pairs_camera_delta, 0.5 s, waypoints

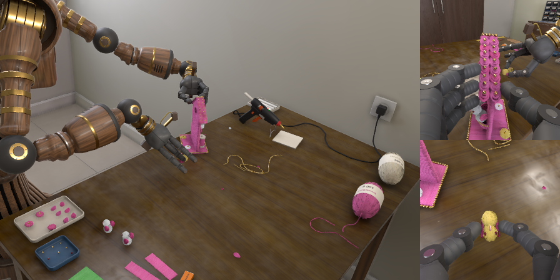R -99 53 1331, 63 60 50, 40 30 -87, 19, tips 0 -20 145, 23 95 135, 0 18 146, -23 95 135. L -55 -145 1480, 16 62 -77, -98 3 -18, 25, tips 0 21 145, 23 -20 146, 0 -21 147, -23 -20 146. Camera 814, 9 -84 -53

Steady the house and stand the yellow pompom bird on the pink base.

R: position x=-16 y=-5 z=-7 rotation rx=-16.7 ry=-23.4 rz=-17.6 grip=-15 thumb thumb_x=+0 thumb_y=+2 thumb_z=+0 index index_x=+0 index_y=+0 index_z=+0 middle middle_x=+0 middle_y=-3 middle_z=-1 ring ring_x=+0 ring_y=+0 ring_z=-1 | L: grip=-2 thumb thumb_x=+0 thumb_y=-1 thumb_z=+0 index index_x=+0 index_y=+0 index_z=+0 middle middle_x=+0 middle_y=+1 middle_z=+0 ring ring_x=+0 ring_y=+0 ring_z=+0
